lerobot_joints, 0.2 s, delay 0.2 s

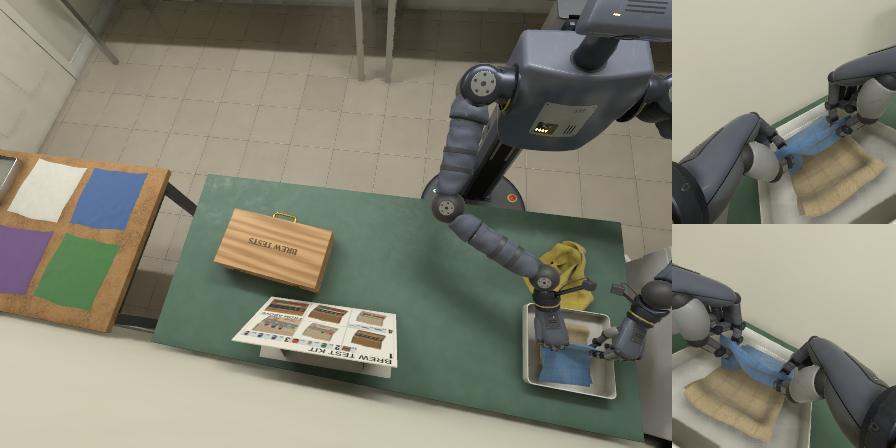R joints 59 9 -77 73 12 -48 79, 671 88 863, 28 32 -91, 94 8 32, 0, tips 16 39 125, 17 54 126, 7 45 63, -10 43 56, -22 42 51. L joints 63 47 -83 86 36 -24 62, 673 188 866, 27 -33 -91, -94 12 -32, 0, tips 17 -39 123, 16 -55 124, 6 -45 63, -10 -43 56, -22 -42 51. Torso joints 689. Base. Camera 782 -423 1960, -33 -15 -93, -16 98 -10
{"right_j1.pos": 58.9, "right_j2.pos": 9.1, "right_j3.pos": -76.5, "right_j4.pos": 73.0, "right_j5.pos": 11.5, "right_j6.pos": -48.1, "right_j7.pos": 78.7, "right_grip.pos": 0, "right_thumb_x.pos": 15.8, "right_thumb_y.pos": 38.9, "right_thumb_z.pos": 124.6, "right_index_x.pos": 16.5, "right_index_y.pos": 53.9, "right_index_z.pos": 125.6, "right_middle_x.pos": 6.8, "right_middle_y.pos": 45.0, "right_middle_z.pos": 63.2, "right_ring_x.pos": -10.1, "right_ring_y.pos": 43.0, "right_ring_z.pos": 56.1, "right_little_x.pos": -22.0, "right_little_y.pos": 41.8, "right_little_z.pos": 50.8, "left_j1.pos": 63.2, "left_j2.pos": 47.5, "left_j3.pos": -82.8, "left_j4.pos": 86.3, "left_j5.pos": 35.7, "left_j6.pos": -23.9, "left_j7.pos": 62.4, "left_grip.pos": 0, "left_thumb_x.pos": 16.8, "left_thumb_y.pos": -39.1, "left_thumb_z.pos": 122.9, "left_index_x.pos": 16.4, "left_index_y.pos": -54.9, "left_index_z.pos": 123.8, "left_middle_x.pos": 6.5, "left_middle_y.pos": -44.6, "left_middle_z.pos": 62.6, "left_ring_x.pos": -9.8, "left_ring_y.pos": -42.8, "left_ring_z.pos": 56.4, "left_little_x.pos": -22.3, "left_little_y.pos": -42.2, "left_little_z.pos": 51.2, "t1.pos": 688.8, "forward.pos": 0.0, "left.pos": 0.0, "turn_left.pos": 0.0}

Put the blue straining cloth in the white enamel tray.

{"right_j1.pos": 55.3, "right_j2.pos": 10.5, "right_j3.pos": -77.4, "right_j4.pos": 76.8, "right_j5.pos": 4.6, "right_j6.pos": -48.9, "right_j7.pos": 83.0, "right_grip.pos": 1, "right_thumb_x.pos": 16.6, "right_thumb_y.pos": 50.2, "right_thumb_z.pos": 120.6, "right_index_x.pos": 18.2, "right_index_y.pos": 43.2, "right_index_z.pos": 121.6, "right_middle_x.pos": 6.7, "right_middle_y.pos": 45.1, "right_middle_z.pos": 63.6, "right_ring_x.pos": -10.3, "right_ring_y.pos": 42.9, "right_ring_z.pos": 56.5, "right_little_x.pos": -21.6, "right_little_y.pos": 41.8, "right_little_z.pos": 50.7, "left_j1.pos": 55.3, "left_j2.pos": 49.0, "left_j3.pos": -77.1, "left_j4.pos": 89.9, "left_j5.pos": 24.7, "left_j6.pos": -23.7, "left_j7.pos": 67.8, "left_grip.pos": 0, "left_thumb_x.pos": 16.2, "left_thumb_y.pos": -43.7, "left_thumb_z.pos": 121.5, "left_index_x.pos": 16.9, "left_index_y.pos": -49.6, "left_index_z.pos": 121.9, "left_middle_x.pos": 6.4, "left_middle_y.pos": -44.7, "left_middle_z.pos": 63.5, "left_ring_x.pos": -10.1, "left_ring_y.pos": -42.2, "left_ring_z.pos": 57.0, "left_little_x.pos": -22.0, "left_little_y.pos": -42.2, "left_little_z.pos": 51.2, "t1.pos": 689.6, "forward.pos": 0.2, "left.pos": 0.0, "turn_left.pos": 0.0}
